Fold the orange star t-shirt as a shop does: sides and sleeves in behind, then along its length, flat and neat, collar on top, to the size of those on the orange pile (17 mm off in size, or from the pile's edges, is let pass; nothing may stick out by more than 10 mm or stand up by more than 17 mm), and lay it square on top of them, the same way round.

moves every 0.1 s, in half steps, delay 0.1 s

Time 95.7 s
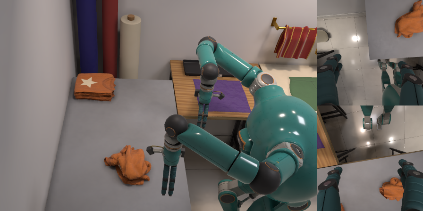C541 R575771547500600501493501400126t500425646i512574647m488574647e582726619 L531751441500600501506499600126t500575645i512426647m488426647e596707406

hold
B504500501
B514499504
B528497508
B541496512
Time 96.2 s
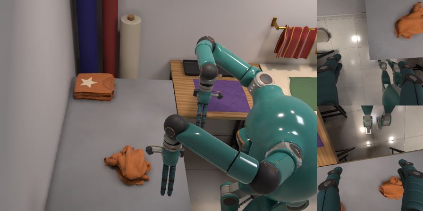C541 R571770546499600501493501400126t500425646i512574647m488574647e579726619 L529750441499600501505499600126t500575645i512426647m488426647e595707406

B551496515
B558496517
B560495518
B559495518
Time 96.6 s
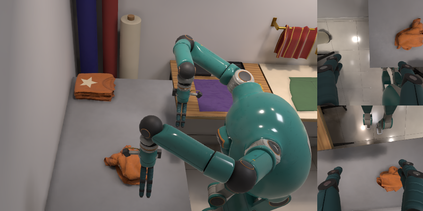C541 R546771545500600501498501400126t500425646i512574647m488574647e554726619 L509751438500600501501499600126t500575645i512426647m488426647e579707406

B554496516
B545497513
B534497510
B521498507
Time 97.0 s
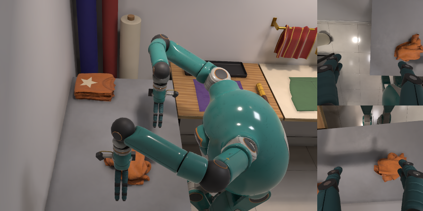C541 R522771543500600501503501400126t500425646i512574647m488574647e525726616 L490751434500600501496499600126t500575645i512426647m488426647e560707406

hold
hold
hold
hold
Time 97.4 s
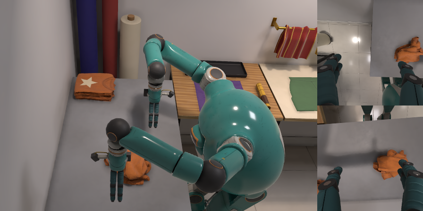C541 R520770543500600501504501400126t500425646i512574647m488574647e519726616 L488751433500600501495499600126t500575645i512426647m488426647e556707405

hold
hold
hold
hold
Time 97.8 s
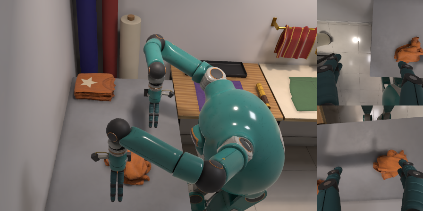C541 R519771543500600501503501400126t500425646i512574647m488574647e519726616 L488751433500600501495499600126t500575645i512426647m488426647e557707405

hold
R496500505
R486500533
R474502563499502502500
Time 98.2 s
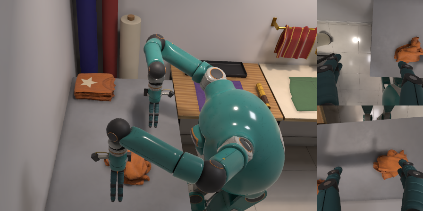C541 R519771544500600501504501400126t500425646i512574647m488574647e519726616 L488751433500600501495499600126t500575645i512426647m488426647e557707405

R470502579
R469502580501500502500
R468502578501500502500
R468502576501502502500
